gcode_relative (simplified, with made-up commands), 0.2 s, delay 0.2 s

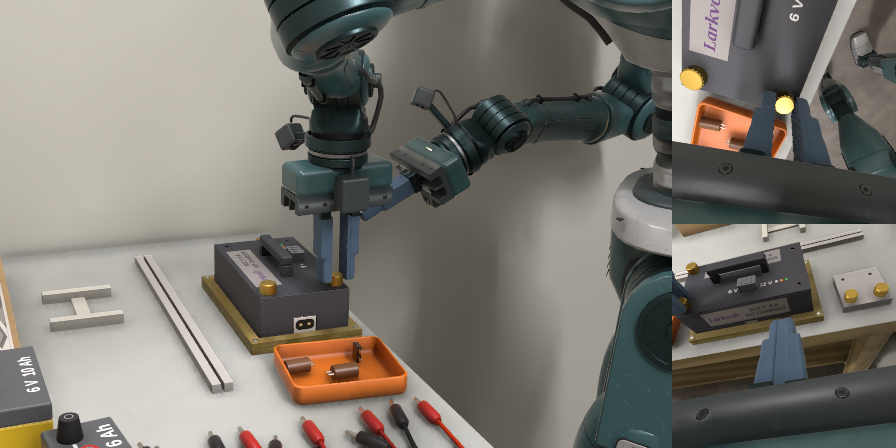R 362 27 99, 63 62 -46, 70 -71 1, 0. L 335 195 79, 0 -1 -100, -67 -75 1, 16. Base. Camera -40 1138 451, 35 -89 -30, -93 -38 3

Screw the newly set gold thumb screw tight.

T1 G91 G1 X0.0 Y0.0 Z0.0 A0.0 B0.0 C0.0 S0.1
T2 G91 G1 X0.0 Y0.0 Z0.0 A0.0 B0.1 C0.7 S26.2
